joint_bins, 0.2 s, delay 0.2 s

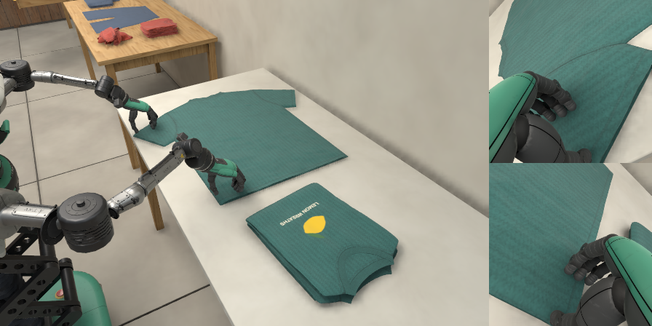R joints 104 45 -93 81 64 -58 45, 698 -222 32, 1 0 -100, 100 -1 1, 47, tips 15 16 124, 21 78 126, 4 78 125, -12 79 122, -28 80 109. L joints 108 68 -99 110 61 -59 51, 583 273 27, -1 1 -100, -100 0 1, 49, tips 15 -15 124, 21 -79 126, 4 -79 125, -12 -80 122, -27 -82 109. Torso joints 147. Base. Camera 357 -1044 793, 36 71 -60, 88 -47 -4

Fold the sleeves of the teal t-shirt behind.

128 128 128 128 128 128 128 125 128 128 128 128 128 128 128 128 128 128 128 128 128 128 128 128 128 128 128 128 128 128 131 128 128 128 128 128 128 128 128 128 128 128 128 128 128 128 128 128 128 128
